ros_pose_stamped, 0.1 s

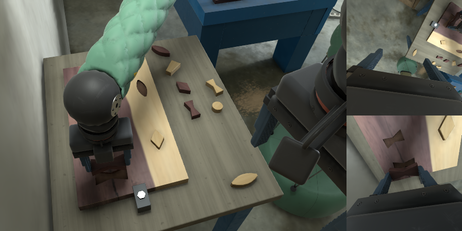R 997 2 84, 1 -1 -100, -97 25 -1, 71. L 839 267 355, 0 0 -100, 0 -100 0, 110. Camera 1041 330 653, -32 -53 -79, -89 46 5
right_pose: {position: {x: 0.9972, y: 0.0022, z: 0.0841}, orientation: {x: -0.612, y: 0.791, z: -0.006, w: 0.001}}
right_gripper: {position: 0.0708}
left_pose: {position: {x: 0.8394, y: 0.2668, z: 0.3550}, orientation: {x: -1.000, y: 0.000, z: 0.001, w: 0.001}}
left_gripper: {position: 0.1100}

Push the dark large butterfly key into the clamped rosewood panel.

right_pose: {position: {x: 0.9979, y: 0.0019, z: 0.0785}, orientation: {x: -0.611, y: 0.791, z: -0.006, w: 0.001}}
right_gripper: {position: 0.0595}
left_pose: {position: {x: 0.8395, y: 0.2666, z: 0.3550}, orientation: {x: -1.000, y: 0.000, z: 0.000, w: 0.001}}
